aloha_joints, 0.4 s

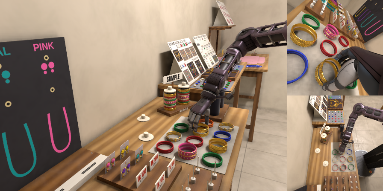R joints 81 53 -122 105 60 -17 15, 444 -142 35, 0 0 -100, 57 82 0, 61, tips 12 3 105, 18 77 106, 3 77 105, -10 72 102, -23 74 92. Torso joints 671. Base. Camera 388 688 454, 33 -89 -32, -94 -34 -4
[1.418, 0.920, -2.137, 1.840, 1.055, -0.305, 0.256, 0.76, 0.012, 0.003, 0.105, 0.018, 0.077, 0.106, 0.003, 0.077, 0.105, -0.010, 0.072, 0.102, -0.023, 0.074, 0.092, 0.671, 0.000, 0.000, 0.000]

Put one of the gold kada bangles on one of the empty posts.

[1.592, 1.134, -2.136, 1.963, 1.462, -0.425, -0.163, 0.58, 0.013, 0.014, 0.105, 0.017, 0.070, 0.106, 0.003, 0.074, 0.105, -0.010, 0.072, 0.102, -0.023, 0.074, 0.092, 0.674, 0.000, 0.000, 0.000]
